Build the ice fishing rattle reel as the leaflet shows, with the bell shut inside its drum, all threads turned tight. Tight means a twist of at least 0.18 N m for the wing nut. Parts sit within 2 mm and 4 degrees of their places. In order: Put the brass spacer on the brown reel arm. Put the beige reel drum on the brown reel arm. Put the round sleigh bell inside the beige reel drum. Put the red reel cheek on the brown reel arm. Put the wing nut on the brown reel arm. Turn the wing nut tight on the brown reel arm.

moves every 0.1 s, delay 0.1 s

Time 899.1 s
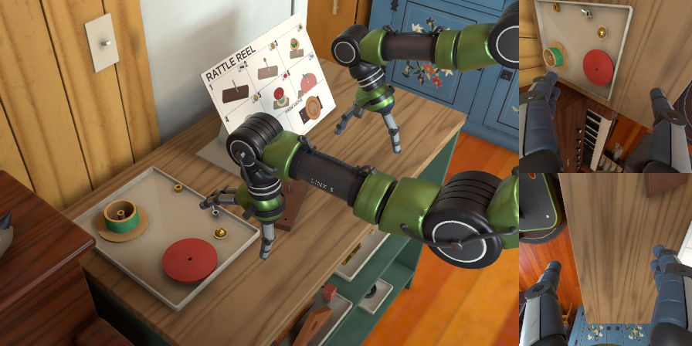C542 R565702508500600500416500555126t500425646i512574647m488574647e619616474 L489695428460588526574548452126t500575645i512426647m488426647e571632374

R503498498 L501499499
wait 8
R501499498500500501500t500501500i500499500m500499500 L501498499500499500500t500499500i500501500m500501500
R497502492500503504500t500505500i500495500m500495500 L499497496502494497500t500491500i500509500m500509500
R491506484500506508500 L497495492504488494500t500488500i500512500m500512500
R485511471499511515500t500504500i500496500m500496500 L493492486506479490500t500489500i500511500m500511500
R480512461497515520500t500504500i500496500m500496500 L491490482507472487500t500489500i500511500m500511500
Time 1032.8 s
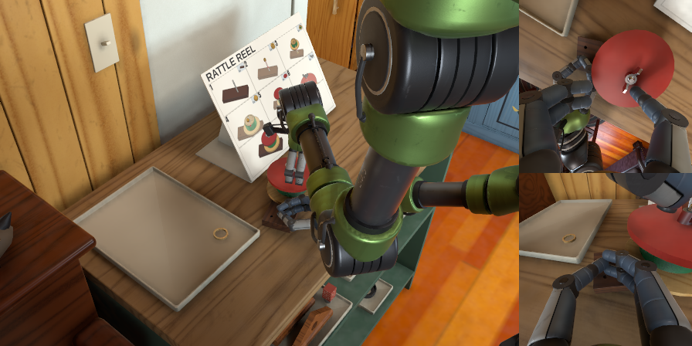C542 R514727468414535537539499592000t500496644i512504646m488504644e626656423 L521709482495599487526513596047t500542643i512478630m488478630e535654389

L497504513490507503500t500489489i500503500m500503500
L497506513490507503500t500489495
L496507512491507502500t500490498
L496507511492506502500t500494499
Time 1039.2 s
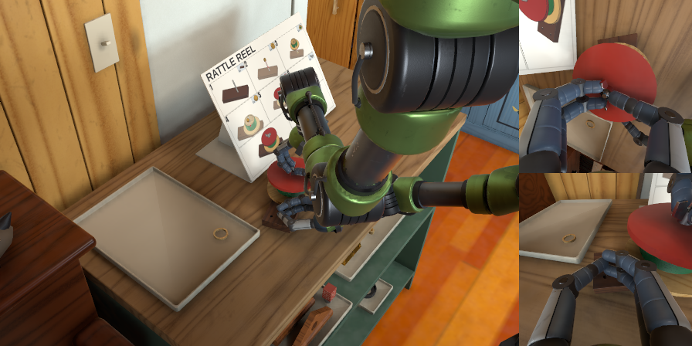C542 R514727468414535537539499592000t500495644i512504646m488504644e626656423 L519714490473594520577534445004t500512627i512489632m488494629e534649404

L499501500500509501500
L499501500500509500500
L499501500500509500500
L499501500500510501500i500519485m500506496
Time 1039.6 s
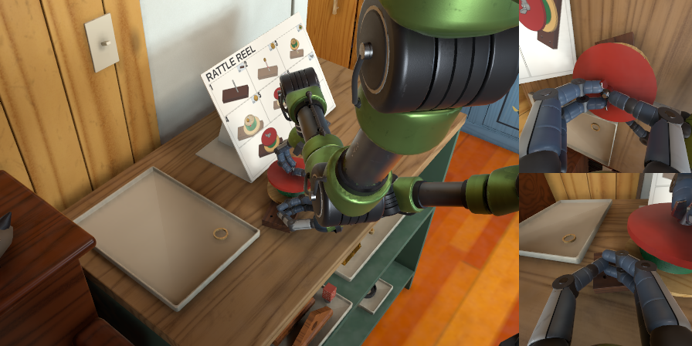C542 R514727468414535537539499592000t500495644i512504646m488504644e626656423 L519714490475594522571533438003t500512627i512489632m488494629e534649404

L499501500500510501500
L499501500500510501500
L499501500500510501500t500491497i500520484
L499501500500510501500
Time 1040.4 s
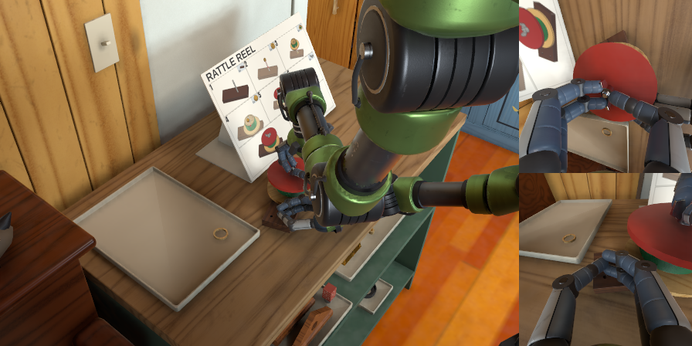C542 R514727468414535537539499592000t500495644i512504646m488504644e626656423 L519714490479594526558534426003t500513627i512489632m488495629e534649404

L499501500500510500500
L499500500500499500500
hold
Li500521481m500503498
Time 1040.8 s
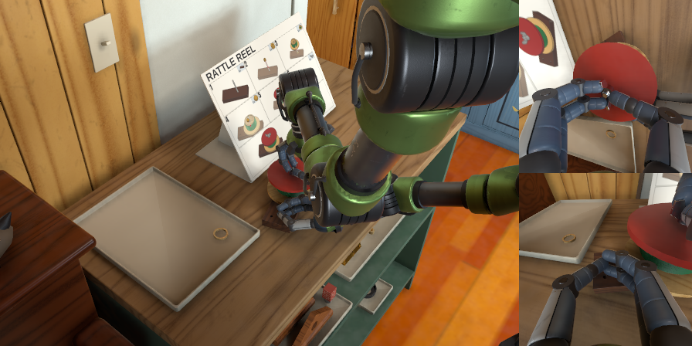C542 R514727468414535537539499592000t500495644i512504646m488504644e626656423 L519714490480594527556533424003t500513628i512489632m488495629e534649404

hold
Rt500502500
Lt500492497i500518486m500502499
R502512497 Lt500497499i500508495m500501499
R502511497 L500499500t500501500i500499500m500499500
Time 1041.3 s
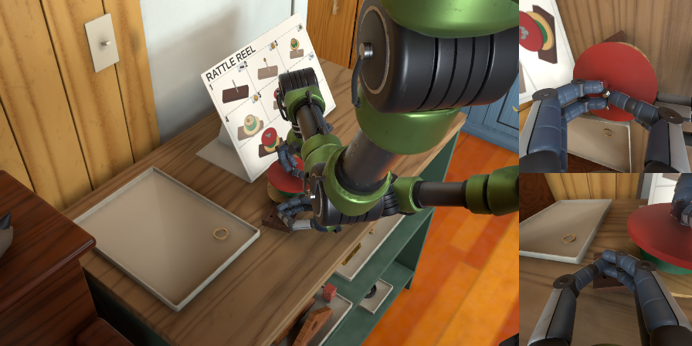C542 R514727468414535537539499592000t500496644i512504646m488504644e626656423 L519714490480594526557533425004t500513628i512489632m488495629e534649404

R505505496 L500493499503501502500t500502500i500498500m500498500
R510498494 L501486498506501505500t500504500i500497499m500497500
R520491489 L505475495511501508500t500504500i500497499m500496500
R532484484 L510465490514500511500t500512501i500488499m500484501
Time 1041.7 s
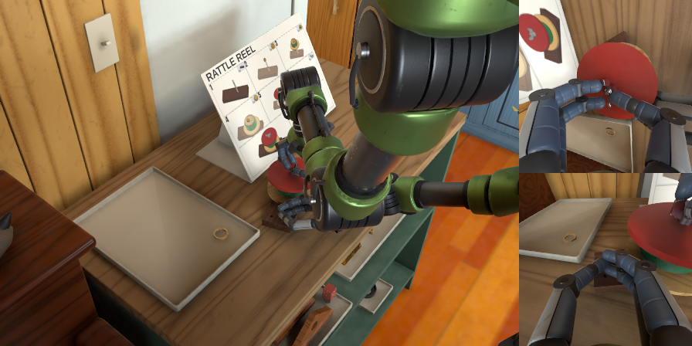C542 R516726467415537537539500592000t500496644i512504646m488505646e629657421 L519710490477592531555539426010t500516628i512486632m488492629e535651400

R541479480m500499500 L518455484517500513500t500517503i500483499m500480501
R545479479 L524449479518500513500t500513501i500486499m500481501
R542483480 L524453478516500512500t500506500
R535488484 L521460481513500510500
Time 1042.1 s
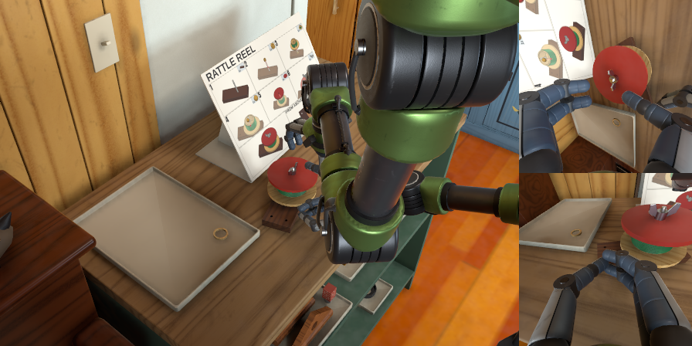C542 R528721462415537537539500592000t500496644i512504646m488505646e640658413 L524697486466582545549557434042t500531630i512471631m488473631e538654389

R523493490 L514475487509500507500
L507487493
hold
hold
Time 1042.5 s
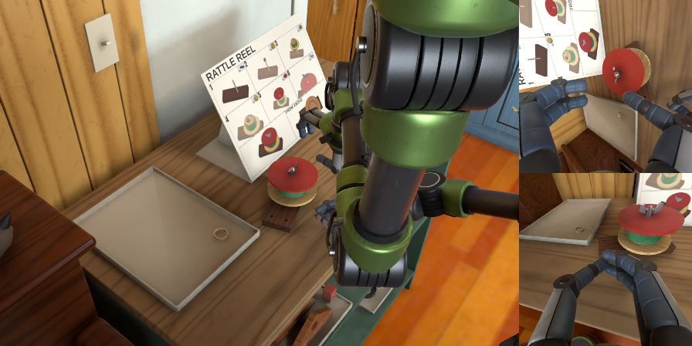C542 R535718459415537537539500592000t500496644i512504646m488505646e649657406 L528689483460575553545566440044t500531629i512469631m488470631e541656380

hold
R501500498
Rm500499500
L501500499
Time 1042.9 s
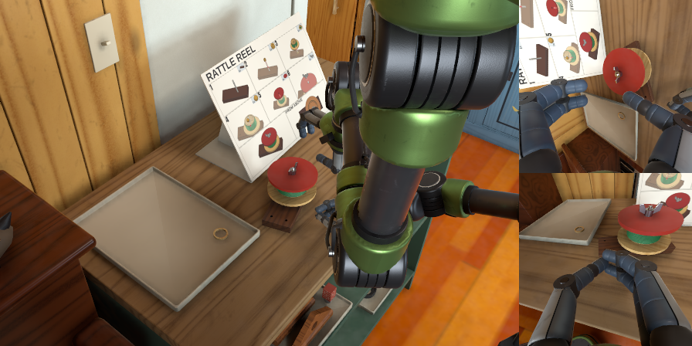C542 R535718459415537537539500592000t500496644i512504646m488505646e649657406 L528689482460575553545567440044t500531629i512469631m488470631e541656380

R500501498 L502499499
L502499499
hold
Rm500498499
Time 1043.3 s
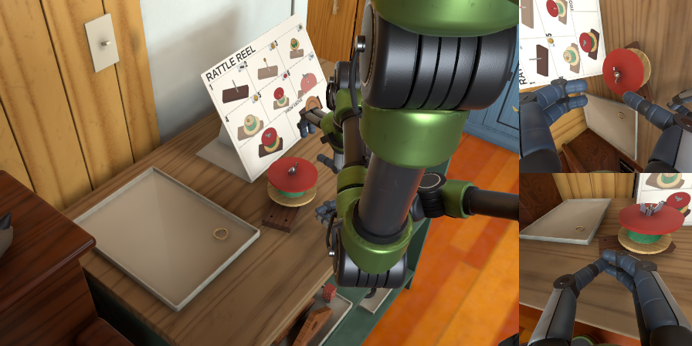C542 R535719458415537537539500592000t500496644i512504646m488505646e649657406 L529688482460575553545567440044t500531629i512469631m488470631e541656380

hold
hold
hold
hold
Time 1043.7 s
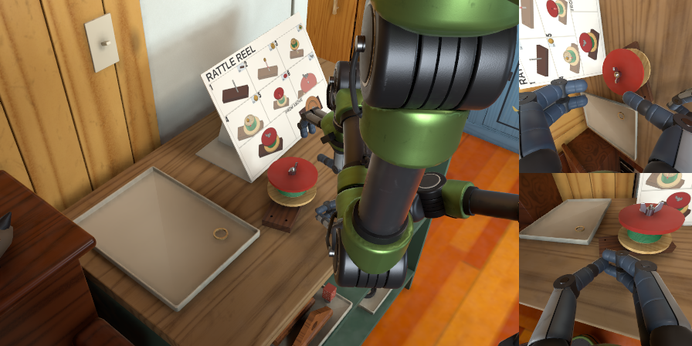C542 R535719458415537537539500592000t500496644i512504646m488504646e649657406 L529688482460575553545567440044t500531629i512469631m488470631e541656380

hold
Rt500502500
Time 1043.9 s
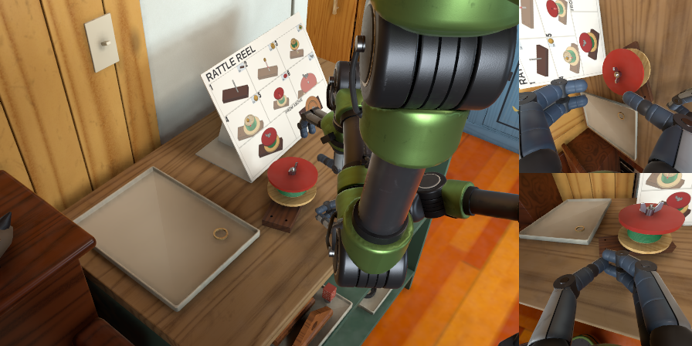C542 R535719458415537537539500592000t500496644i512504646m488504646e649657406 L529688482460575553545567440044t500531629i512469631m488470631e541656380

hold
hold
Rt500502499m500499500
done
